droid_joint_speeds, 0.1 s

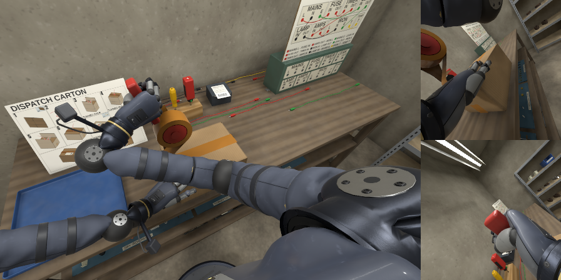R joints 42 -2 -55 92 -81 -114 133, 571 -109 434, 92 -40 3, -39 -88 28, 0, tips 10 57 101, 19 35 74, 4 35 73, -9 29 72, -15 23 78. L joints 70 26 -123 106 143 21 -75, 390 -78 85, 15 -40 -91, -28 86 -42, 32, tips 56 -104 74, 28 -145 93, 4 -156 99, -17 -147 95, -40 -124 84. Torso joints 802. Base. Head -31 50. Camera 117 -38 708, 55 -32 -77, -51 -86 0

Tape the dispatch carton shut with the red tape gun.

[-0.18, 0.00, 0.51, 0.74, 0.43, 0.67, -0.26, 1.00, 0.000, 0.000, 0.000, 0.000, 0.000, 0.000, 0.000, 0.000, 0.000, 0.000, 0.000, 0.000, 0.000, 0.000, 0.000, 0.01, 0.00, 0.01, -0.01, 0.00, -0.03, 0.01, 0.83, 0.000, 0.000, 0.000, -0.007, 0.006, 0.017, 0.000, 0.000, 0.000, 0.000, 0.000, 0.000, 0.001, 0.011, 0.015, -0.006, 0.000, 0.000, 0.00, 0.00, 0.00]
